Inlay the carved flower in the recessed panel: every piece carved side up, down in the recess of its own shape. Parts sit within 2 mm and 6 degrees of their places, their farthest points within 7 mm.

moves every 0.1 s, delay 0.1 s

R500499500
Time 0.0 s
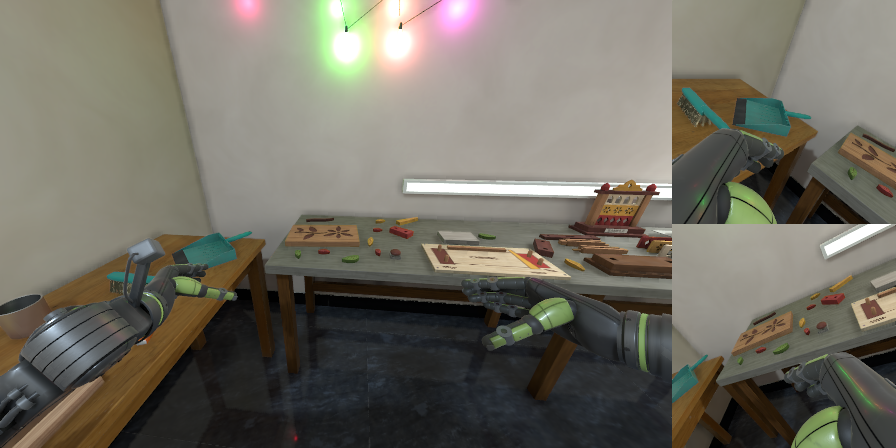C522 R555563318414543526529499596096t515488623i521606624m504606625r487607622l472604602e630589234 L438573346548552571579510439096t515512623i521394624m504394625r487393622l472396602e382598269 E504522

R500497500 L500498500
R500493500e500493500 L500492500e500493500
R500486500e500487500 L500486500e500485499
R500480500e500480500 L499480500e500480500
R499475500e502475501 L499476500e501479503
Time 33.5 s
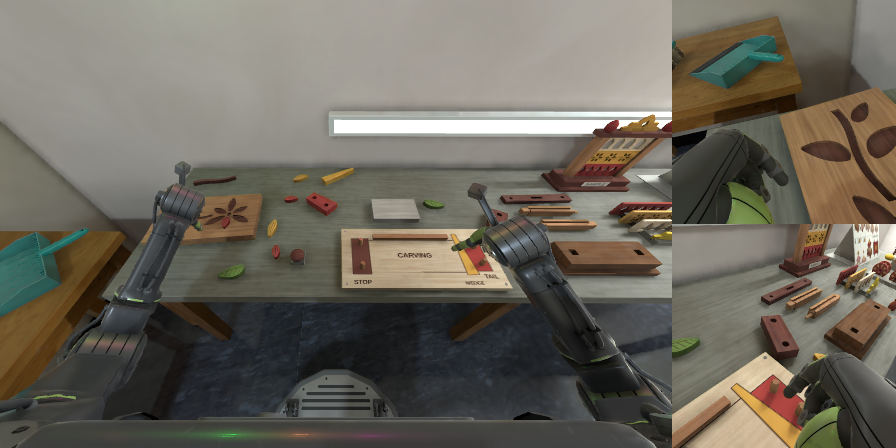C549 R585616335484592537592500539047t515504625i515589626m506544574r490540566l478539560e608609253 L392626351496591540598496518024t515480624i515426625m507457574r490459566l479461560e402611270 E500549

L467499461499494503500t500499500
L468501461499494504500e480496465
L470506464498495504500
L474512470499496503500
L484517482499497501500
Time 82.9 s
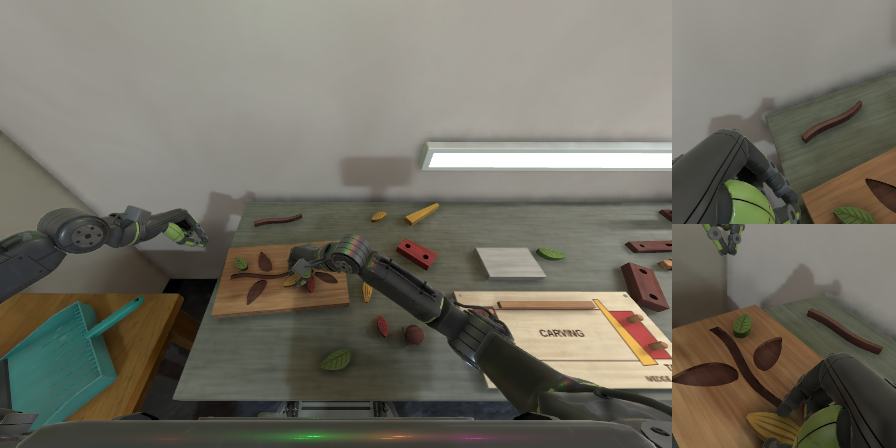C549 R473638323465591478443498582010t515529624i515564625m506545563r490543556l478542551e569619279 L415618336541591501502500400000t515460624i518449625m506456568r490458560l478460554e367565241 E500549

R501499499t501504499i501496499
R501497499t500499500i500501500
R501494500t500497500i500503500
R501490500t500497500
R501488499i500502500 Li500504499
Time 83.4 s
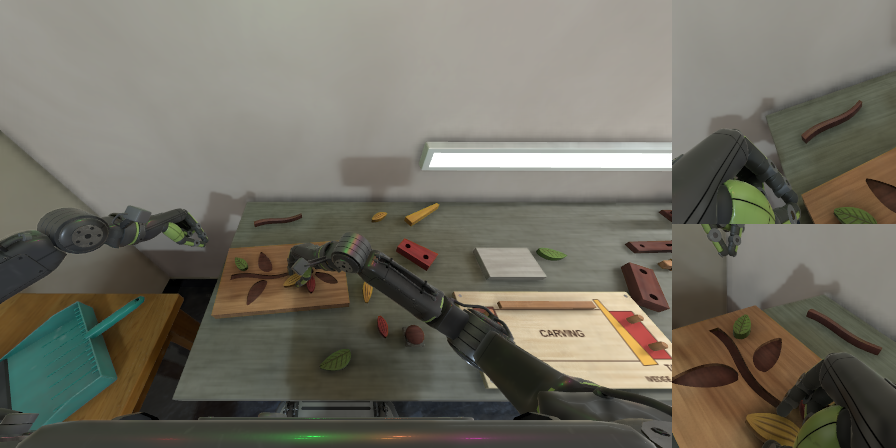C549 R473637322465591478443498582014t515527624i515566625m506545563r490543556l478542551e569618279 L415618336541591500502500400000t515460624i518449625m506456568r490458560l478460554e367565241 E500549

R501492499m500499505r500499502l500499501
Ri500501500m500500506r500498506l501498505
Rm500499504r500498504l500499504 Lt501496499
Rm500498504r500498506l501499506
Rt500504500i500495500m500500506r500499506l501499505
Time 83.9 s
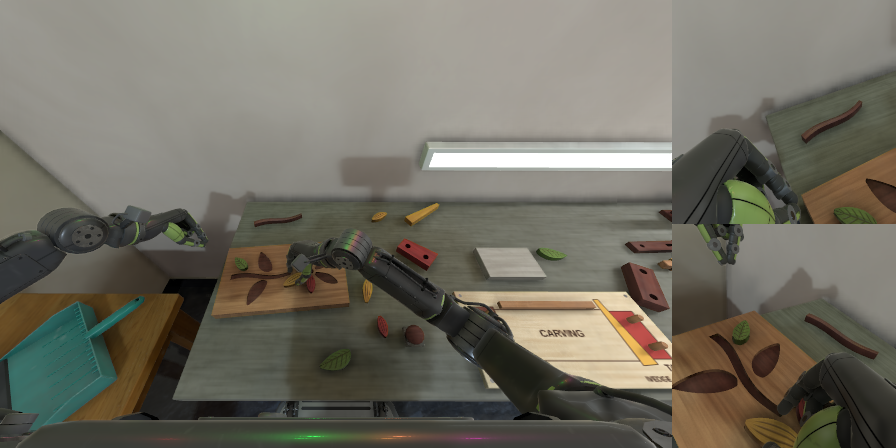C549 R473634322465591478443498582016t515525624i515568625m506544568r490541560l478540555e569618280 L415618336541591501502500400000t515461624i517449625m506456568r490458560l478460554e367565241 E500549

Li501503499
R501499499502499501500t500504500i500495500l500500502
R501499499503499502500t500504500i500495500
R502500499502500502500i500495500 Li500503499
R502500499502500501500t500503500i501494500
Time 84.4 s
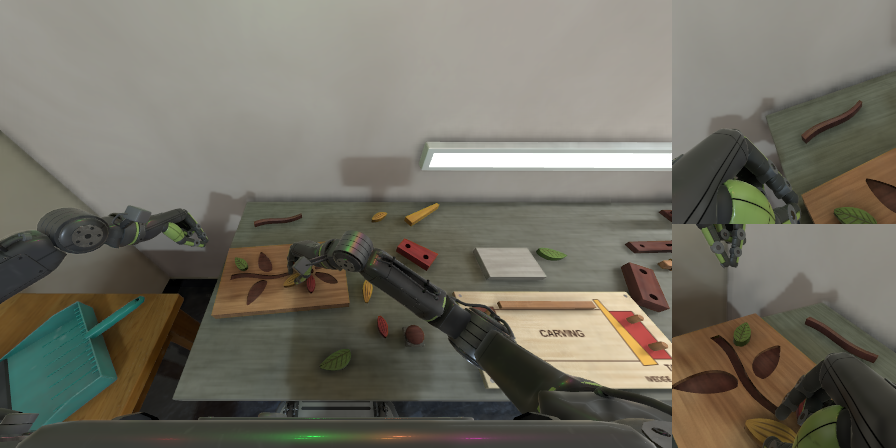C549 R473635322464591480443495582007t515531624i515562626m506544574r490540566l479539560e569618279 L415618336541591500502500400000t515461624i518449625m506456568r490458560l478460554e367565241 E500549

R501499499502500501500t500503500
R501499499502500501500t500504500
R502500499502500502500t500504500
R502501499502500501500t500501500i500499500
R501503500t500504499i500494498m500500499r500500499l500500499 Lt500497499
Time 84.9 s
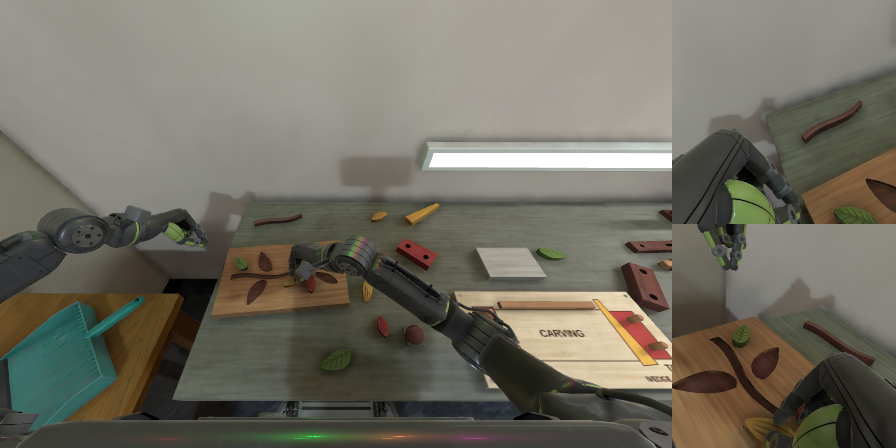C549 R473635322461591484443490581000t515536624i516557626m506544574r490540566l479539560e571619278 L415618336541591501502500400000t515461624i517449625m506456568r490458560l478460554e367565241 E500549

R501505499t500502500i500499500m500499500r500499500
R501505498t500504499i501496499r500500499
R501506499t500508498i501493498m500500497r500500497l501501498
Rt499499501i499502501m500500501r500500501l501500501
R499500500i499504501m500500501
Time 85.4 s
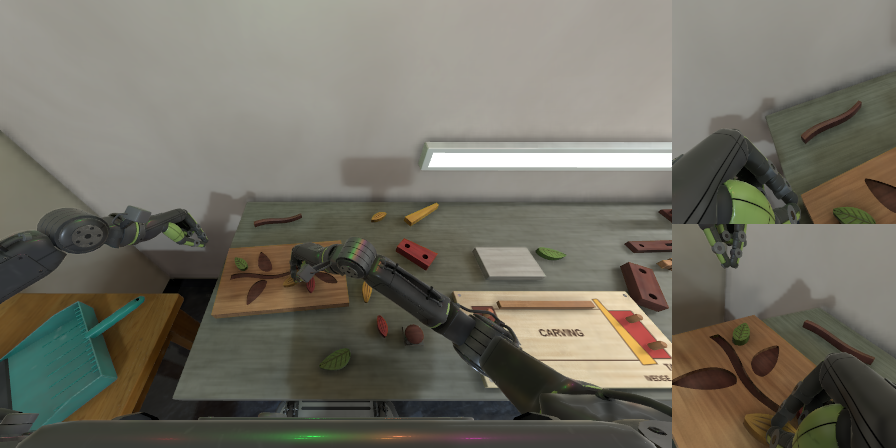C549 R473636323461591484443490581000t516539623i517551625m507543572r490540564l479540558e571619277 L414617336541591501502500400000t514461624i517449625m506456568r490458560l478460554e367565241 E500549

R500495501t499498501r500500502
R505487505t499498501i500502500
R510481508i500501500
R509487505
hold
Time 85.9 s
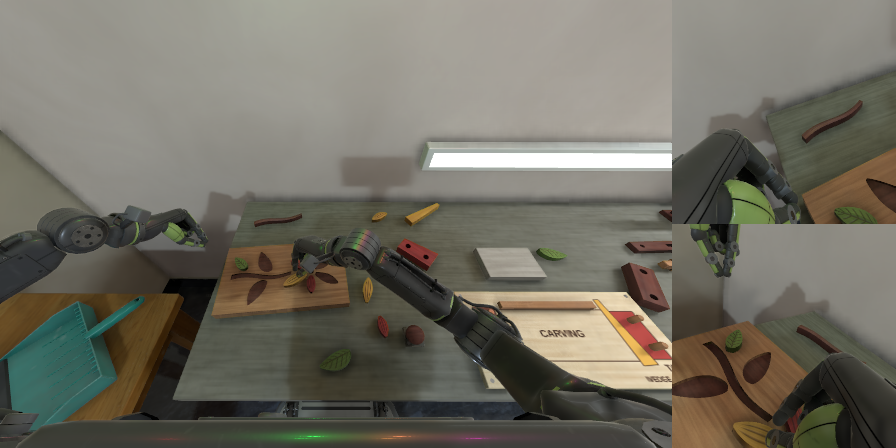C549 R476631325462591484443490581000t515537625i516556626m507543574r490540566l479539560e572617279 L415618336541591500502500400000t514461624i517449625m506456568r490458560l478460554e367565240 E500549

Rt500501499
hold
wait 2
R506491499 L505500506t500498499i500501499m500501501l501500501
R514484500500501500500 L509502514t500504500i499494501m500501503r500500502l501501502
R527486502499504500500 L515504522t500511500i498485501m500500505r500502504l501502503
